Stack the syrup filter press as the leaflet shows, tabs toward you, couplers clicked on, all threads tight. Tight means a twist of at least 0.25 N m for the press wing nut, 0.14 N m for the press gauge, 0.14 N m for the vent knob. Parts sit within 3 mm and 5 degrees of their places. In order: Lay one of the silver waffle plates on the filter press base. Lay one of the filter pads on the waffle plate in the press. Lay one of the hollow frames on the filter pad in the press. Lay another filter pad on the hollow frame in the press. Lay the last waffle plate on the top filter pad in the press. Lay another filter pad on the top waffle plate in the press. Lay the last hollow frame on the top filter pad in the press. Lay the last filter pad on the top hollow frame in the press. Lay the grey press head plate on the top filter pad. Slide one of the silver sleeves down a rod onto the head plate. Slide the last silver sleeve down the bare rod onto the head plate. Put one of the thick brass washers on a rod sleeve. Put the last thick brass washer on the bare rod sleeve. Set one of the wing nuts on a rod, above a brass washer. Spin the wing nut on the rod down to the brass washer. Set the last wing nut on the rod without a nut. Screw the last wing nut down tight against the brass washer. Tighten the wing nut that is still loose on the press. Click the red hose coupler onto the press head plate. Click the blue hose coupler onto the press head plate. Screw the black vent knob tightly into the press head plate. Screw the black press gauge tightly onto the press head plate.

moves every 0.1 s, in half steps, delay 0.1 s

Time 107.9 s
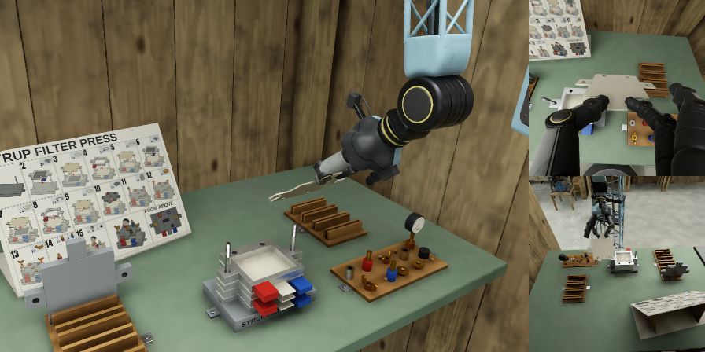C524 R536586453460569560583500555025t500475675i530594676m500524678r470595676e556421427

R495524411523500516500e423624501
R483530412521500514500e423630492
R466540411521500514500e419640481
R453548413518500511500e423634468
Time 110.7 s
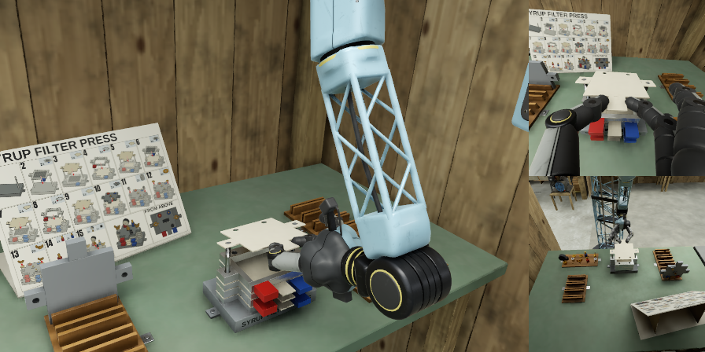C524 R514610425451535580585499553025t500475675i530594676m500524678r470595676e523482416

R500510502
R500506500
R500502500
hold
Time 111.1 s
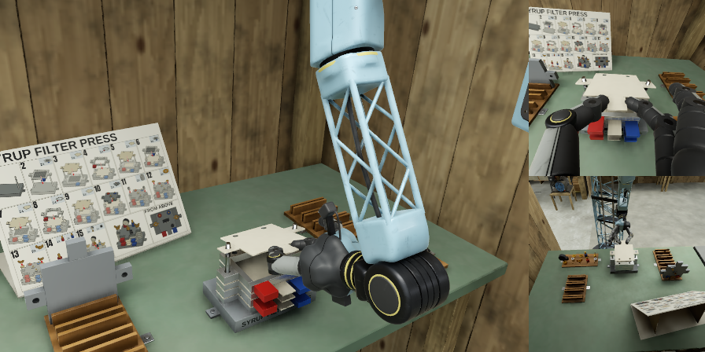C524 R514612425451535580585499553025t500475675i530594676m500524678r470595676e523484416

hold
R500516500
R502534500
R502544498
R502544498
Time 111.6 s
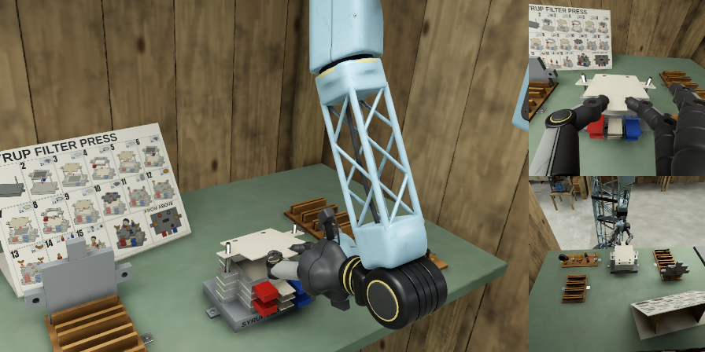C524 R514616425451535580585498553025t500475675i530594676m500524678r470595676e523487416

R502540498
R502532500
R502526498
R502522498e497518493
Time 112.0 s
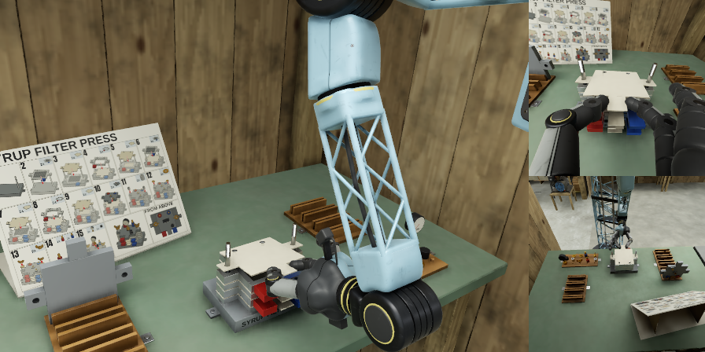C524 R514624425451535580585498553025t500475675i530594676m500524678r470595676e523496415

R502514498
hold
hold
R500502500t500509497m500484494
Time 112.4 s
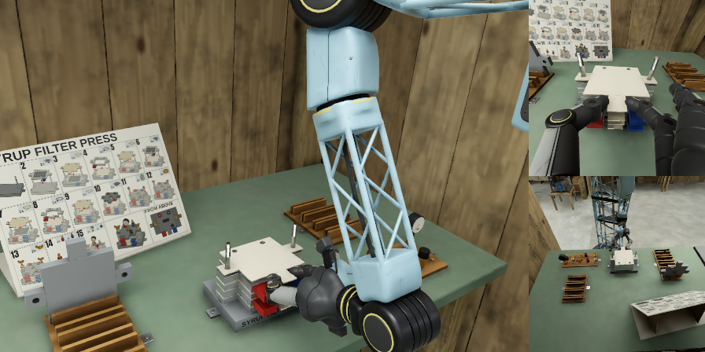C524 R515627425450535580585499553025t500475675i530594676m500524678r470595676e523499414

Rt500501500m500499500
Rt500499500m500501500
hold
Rt500498500
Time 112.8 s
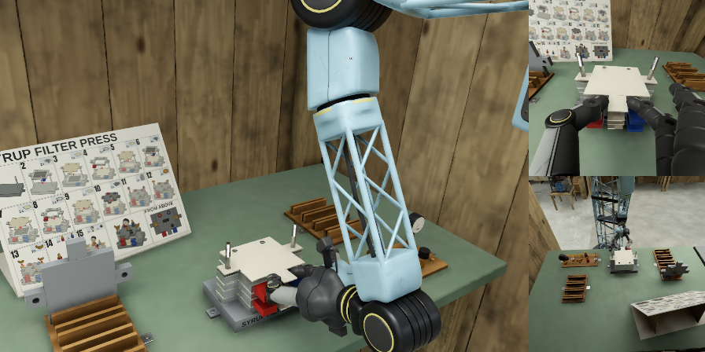C524 R515627425450535580585499553029t500474675i530594676m500527678r470595676e523499414

R500500500t500499500
R500488498498500498500t500495500m500502499
R500470498497500496500t500496500i500506497m500501499r500505497
R502444498490500492500t500494500i500510495m500505500r500510495e516426530
R504428497484500489500t500496501i500517491m500502501r500516491e524388542
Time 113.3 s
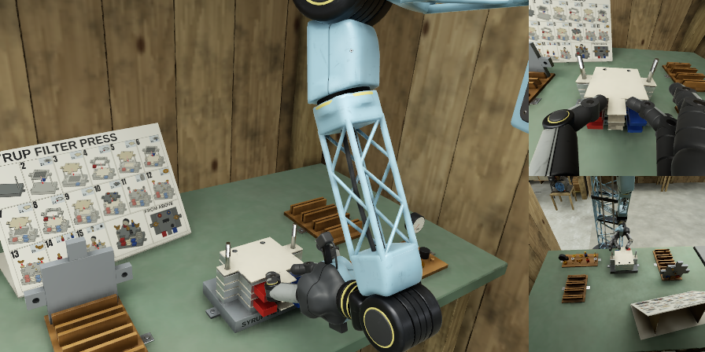C524 R515624425451536579585499553033t500471675i530595676m500527677r470595676e523495415

R503430504475500487500t500496501i500516490m500504501r500516491
R499442504468500482500t500494500i500516489m500506500r500514491e575366573
R495448505464498481500t500491500i500513490m500509500r500512491e609370591
R498450509462498481500t500489500i500509493m500511500r500510492e622374584
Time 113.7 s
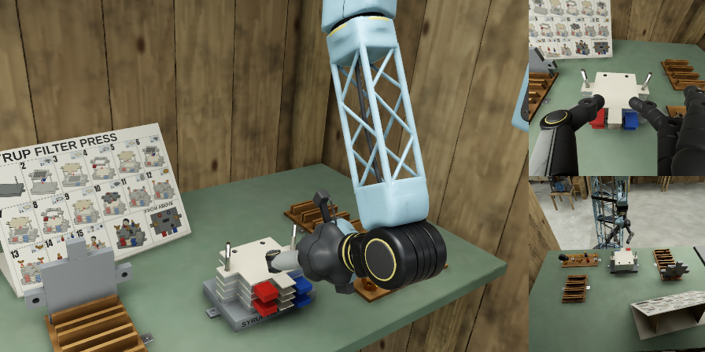C524 R515611424456554572585499553043t500466676i530615665m500532678r470614665e532470426

R497450507460496481500t500499500i500505496m500501500e622376564
R482456503459492486500t500499500m500501500e610382542
R471464506455490490500t500497500i500501499m500503500e603398529
R467470506454490493500t500492500m500507500r500501499e608420532
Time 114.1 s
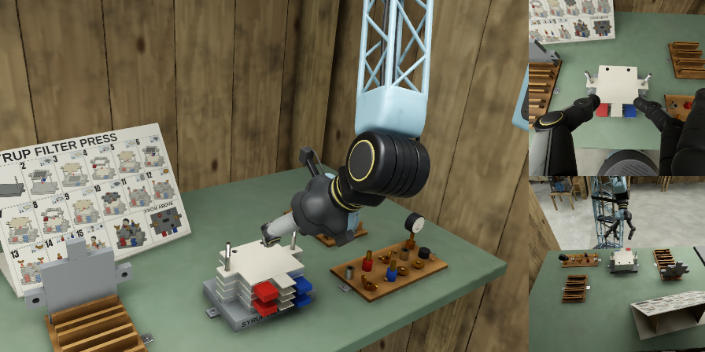C524 R513602425463576553584503555056t500460676i530625657m500539678r470624658e555446439

R454472507455490497500t500498500m500501500e604446533
R424482507454486507500t500497500i500502498m500502500
R395494504456486513500t500495500m500505500
R381500505459486510500t500491500m500509500
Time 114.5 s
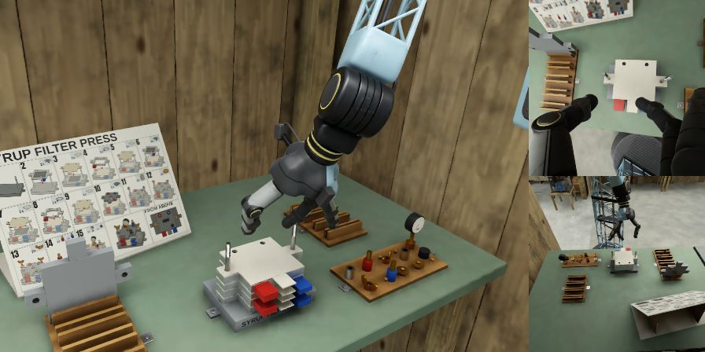C524 R502597425461589524580519557064t500455676i530622659m500543678r470625657e574435445

R387502504464488503500t500489500m500511500
R415502502475492499500t500488500m500511500
R437500500483496495500t500488500m500511500
R451500501488496492500t500488500m500511500
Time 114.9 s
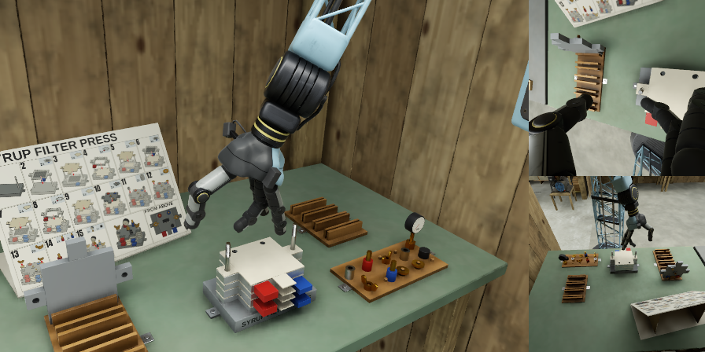C524 R480598425458591499575535556086t500445676i530623659m500554678r470625657e564433440

R449498502490496492500t500488500m500512500
R449500500490496492500t500487500m500512500
R451500499492498489500t500487500m500511500e413496419
R453500501495498487500t500488500m500511500e419502420
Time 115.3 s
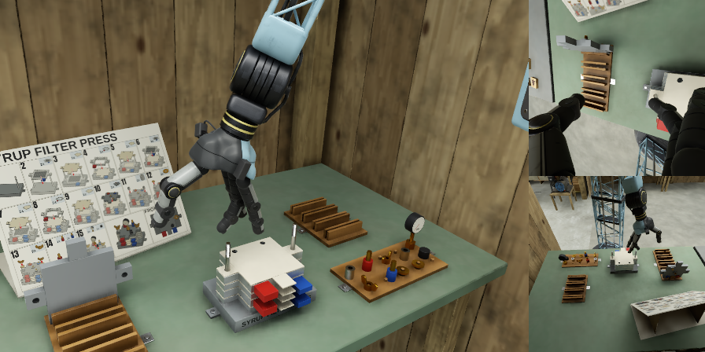C524 R470599425463592490576536554114t500431676i530623659m500568679r470625657e545430424

R453500499497498486500t500491500m500509500e426508425
R451500497497498486500t500493499e436516435
R447502500497498486500e442524442
R431504501501500482500t500498500e434538433
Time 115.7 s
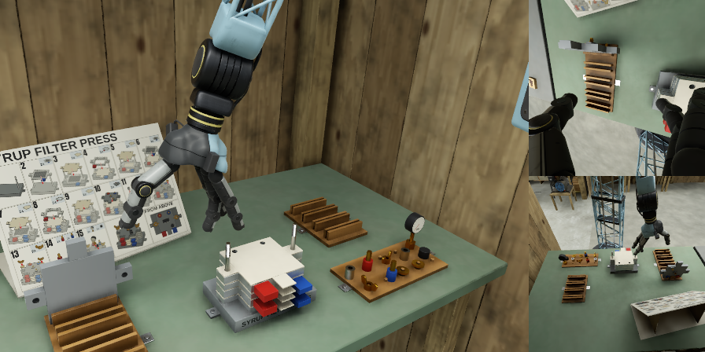C524 R459599425472595486578531554138t500419676i530623659m500580679r470625657e530431409

R410504497504500477500e429556430
R395504494510500476500e432568432
R391504495514500479500e433578425
R396504498517500482500e435586419
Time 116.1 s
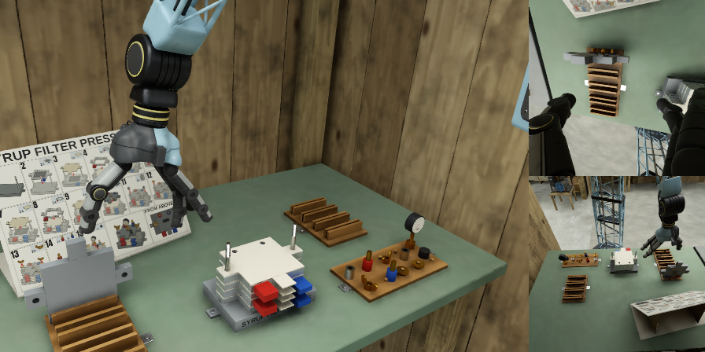C524 R442600424488598487582517555141t500417676i530623659m500581679r470625657e516443396

R403504494519500484500e444592423
R415504494518500488500e458588441
R438504496511500492500e477574464
R465502499506500497500
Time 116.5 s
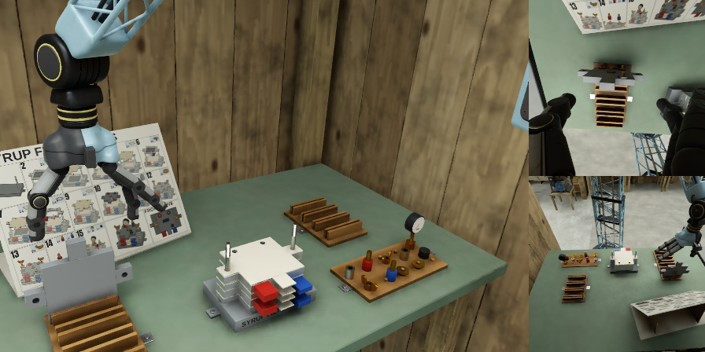C524 R421600424500600499583500556141t500417676i530623659m500581679r470625657e505462381

hold
R498500500
hold
hold
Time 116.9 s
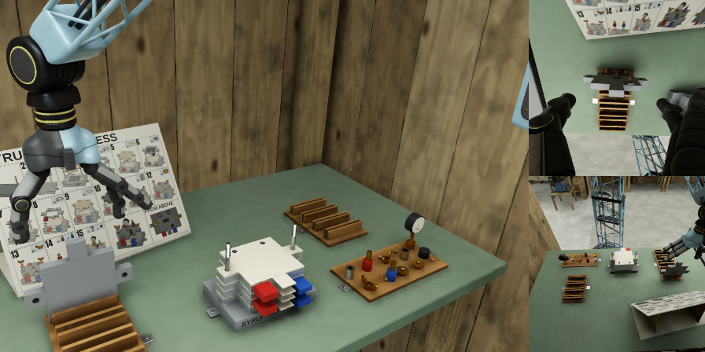C524 R417601424502600502583498556141t500417676i530623659m500581679r470625657e503468379

hold
hold
R502498502
hold
hold
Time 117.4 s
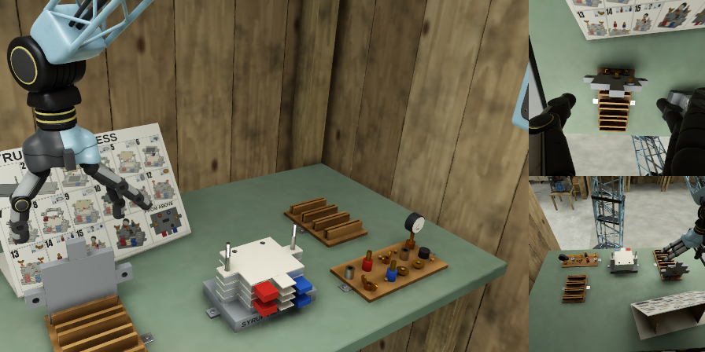C524 R417601424502600502583498556141t500417676i530623659m500581679r470625657e503468379

hold
R502512500
R502528500t500501500i500502498
R502548500500502498500t500503500m500498500r500499501
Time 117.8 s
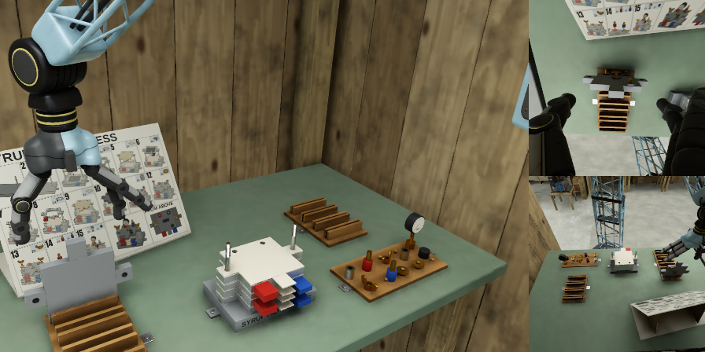C524 R417602424502600502583498556141t500417676i530623659m500581679r470625657e503469379

R500558500t500506501i500499500m500492502r500495504
R500562500t500501500i500503497m500499500r500501500
R500556500t500502501i500503497m500497501r500500501
R502544500t500499499i500506495m500503498r500503498
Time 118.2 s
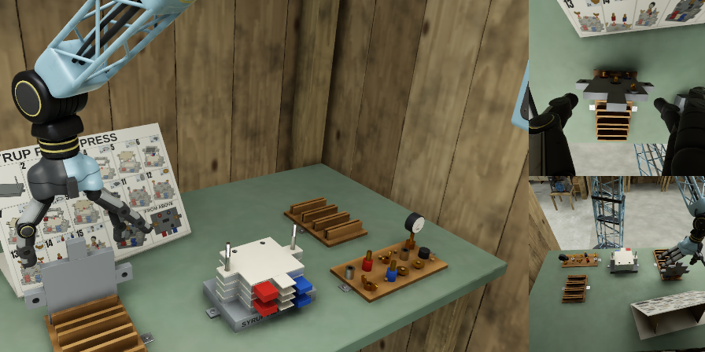C524 R417614424503600501583497555134t500420676i530620662m500577679r470623658e503481380

R502532500t500502500i500504496m500498500r500499500
R500518500t500510502i500501499m500484502r500497503
R500508500t500502499i500503497m500499499r500501499
Rt500503499m500500498
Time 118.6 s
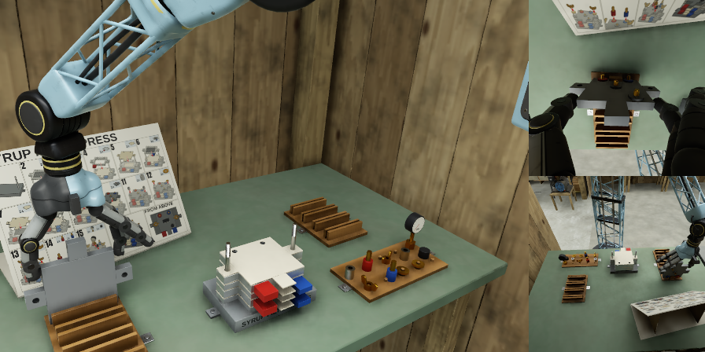C524 R417621424503600501583497555124t500424677i530620662m500571680r470623658e503488381

R502502500t500505501i500504496m500492501r500499500
Rt500517503i500500499m500472502r500498502
Rt500529502i500496503m500455499r500495504
Rt500530501i500494504m500456498r500493505
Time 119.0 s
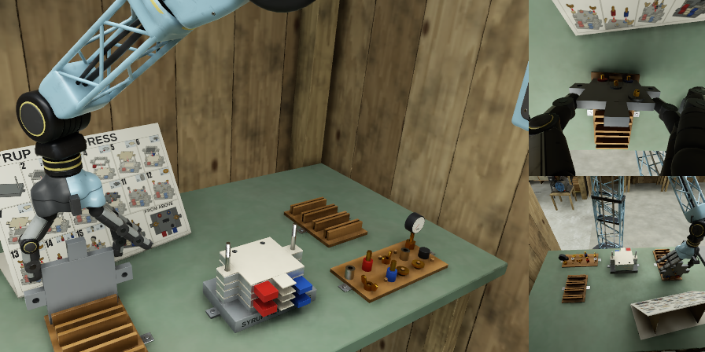C524 R417621424502600501583497555121t500425677i530617663m500570679r470619662e503488381

Rt500533500i500495503m500453496r500493506
Ri500497502r500495503
Rr500498501
Ri500502498r500496502
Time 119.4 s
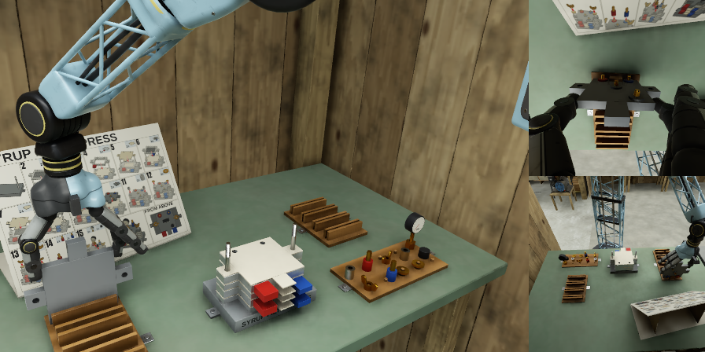C524 R417621424502600501583497555120t500426677i530606672m500570679r470609669e503488381

R502488500r500493504
R502474500
R498450502r500494503
R498426500i500505497r500495502
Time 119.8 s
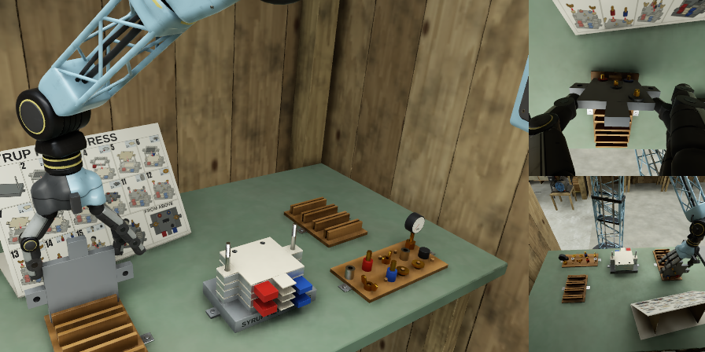C524 R417619424503600501583497555120t500426677i530603674m500570679r470603673e503486380

R500396500r500495502
R502380500r500495502
R504370501
R513374504
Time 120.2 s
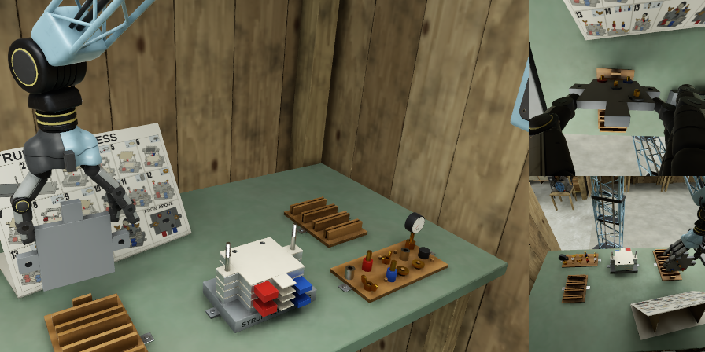C524 R417598424502600502583498555120t500426676i530607671m500569679r470596675e503468379

R532384508
R560404515
R590438523
R611468527
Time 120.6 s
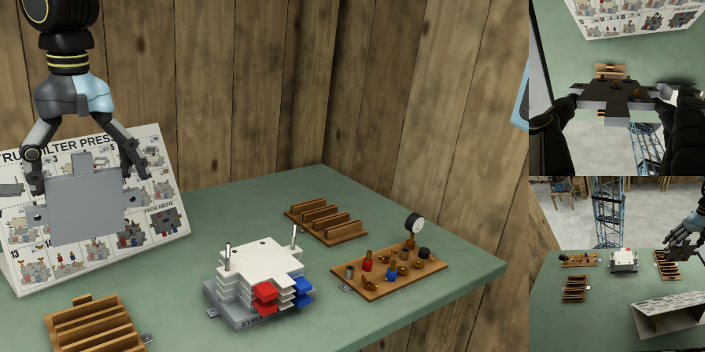C524 R426577426502600502583498555120t500426676i530607671m500569679r470595676e507445378

R619488528
R619494526
R619496526
R619496526
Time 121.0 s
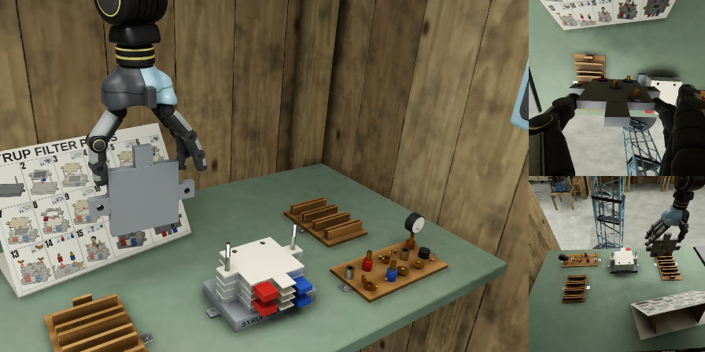C524 R451576432502600502583498555120t500426676i530607671m500569679r470595676e516427382

R619496528
R619498528
R619498528
R617498528
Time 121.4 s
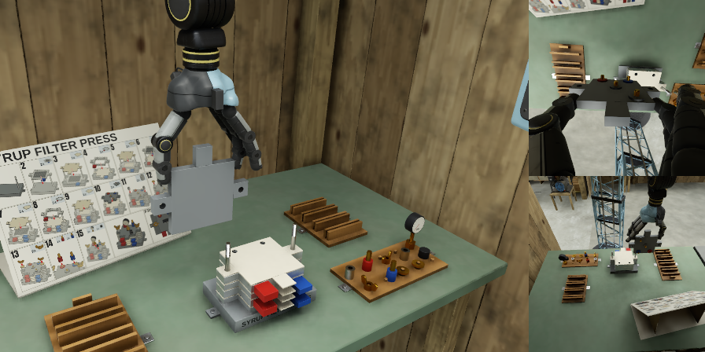C524 R476577438502600501583498555120t500426676i530607671m500569679r470595676e526416388

R611496525
R598496522
R572496515
R547496509
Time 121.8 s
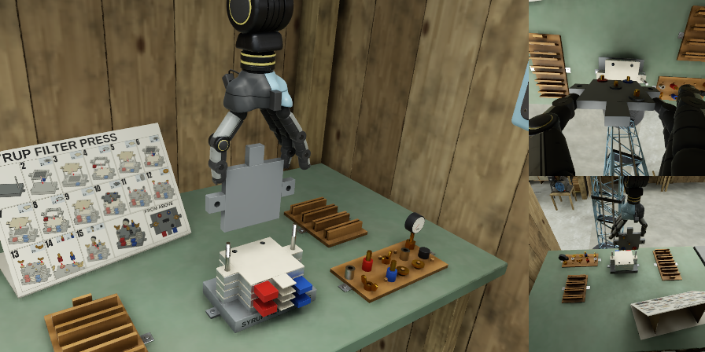C524 R498577443502600501583498555120t500426676i530607671m500569679r470595676e535409396

R523494504
hold
hold
hold
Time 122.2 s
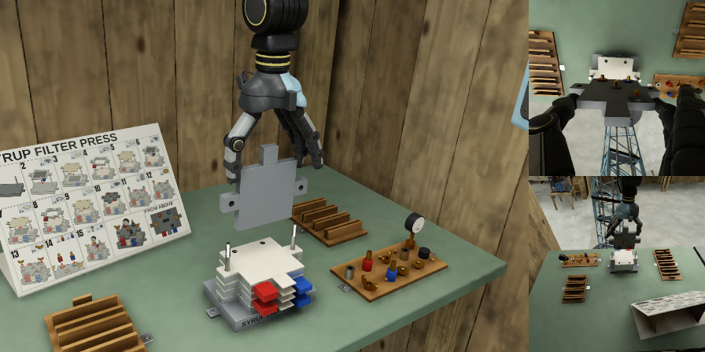C524 R502577444502600501583497555120t500426676i530607671m500569679r470595676e538407398

hold
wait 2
R500494498
hold
hold
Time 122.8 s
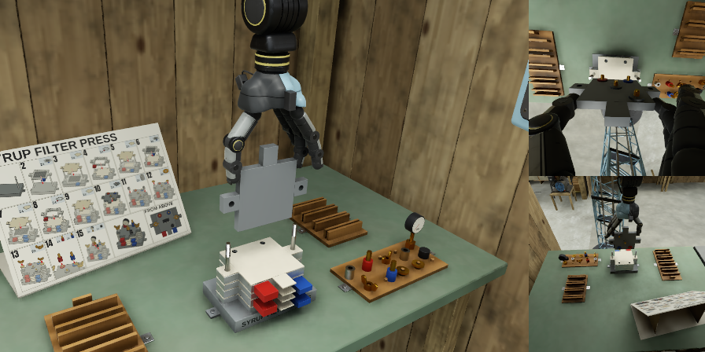C524 R502577444503600501583497555120t500426676i530607671m500569679r470595676e538407398

R502494500
R502496502
R497508507e501512514
R492526512
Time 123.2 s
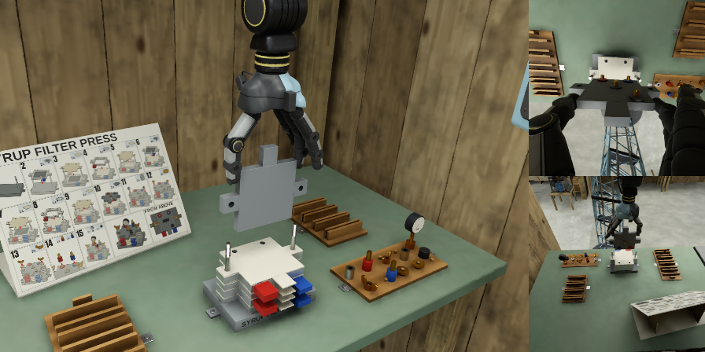C524 R502578444503600501583497555120t500426676i530607671m500569679r470595676e538408398

R487548519
R486564521
R492566512502500500500
R504556497504500501500
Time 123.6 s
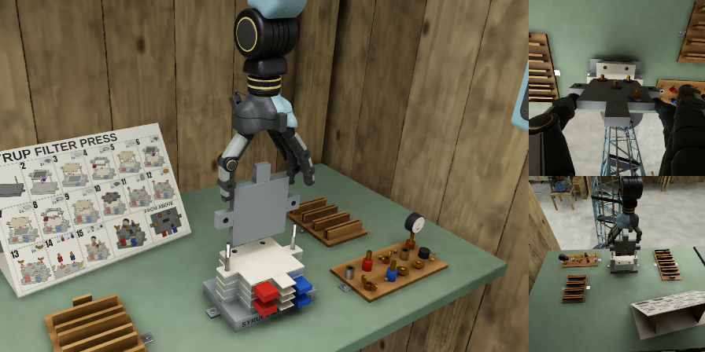C524 R499590448503600501583497555120t500426676i530607671m500569679r470595676e534417403

R518532476512500508500
R527512462519502513500
R530504455526502519500
R530510454532500520500
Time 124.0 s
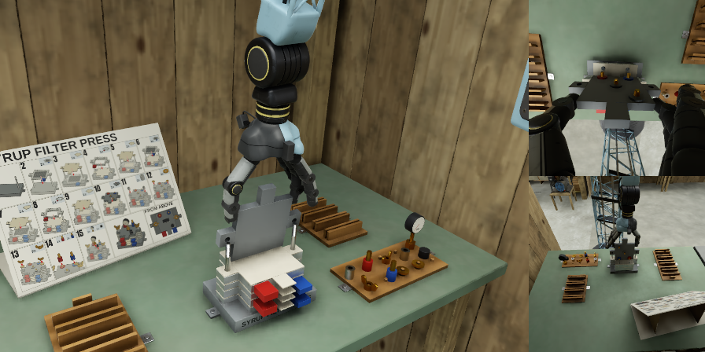C524 R503598444497599511584497555120t500426676i530607671m500570679r470595676e531421402

R532518453533500522500
R530524454533502522500
R527524462526502517500e462538473
R523520469516500509500e470534479
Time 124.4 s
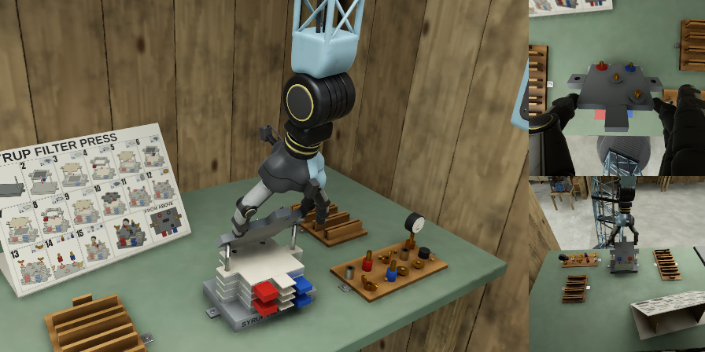C524 R507603436481592534584498553120t500426676i530607671m500569679r470595676e526422397

R517516474e484524491
R516512479e494516499
R515512483498500500500e496514503
R513514483e497516507
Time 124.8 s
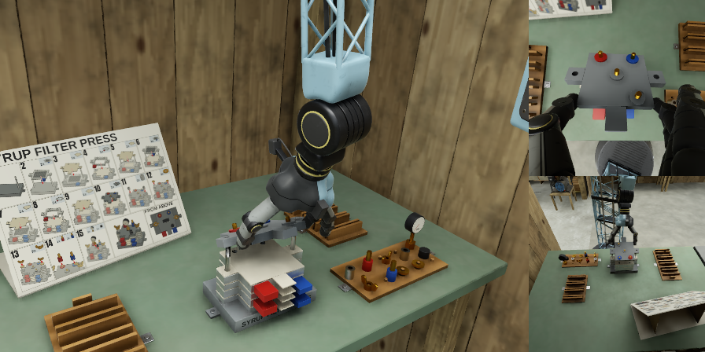C524 R509606433478589539585497553120t500426676i530607671m500569679r470595676e522428394

R510514486e497518507
R508516490e498518509
R508512490e499514506
R507506493e501508504
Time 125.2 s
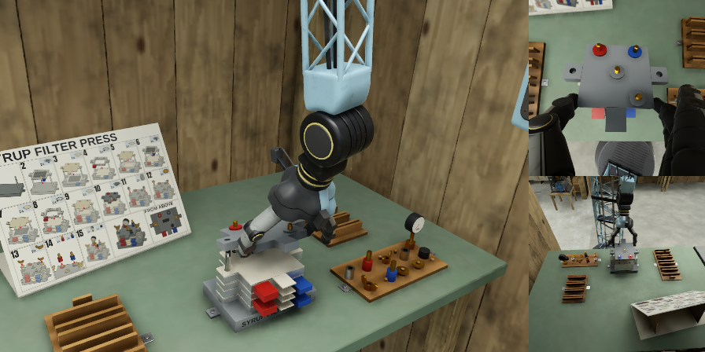C524 R510610432478589539585498553120t500426676i530607671m500569679r470595676e520432395

Re503502504
hold
hold
R505508495
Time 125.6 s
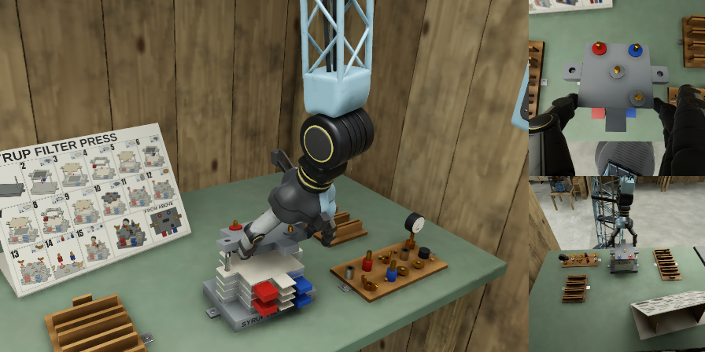C524 R510611432478589539585498553120t500426676i530607671m500569679r470595676e520433396

R505522495
R503538495
R504548497e485550509
R502544498
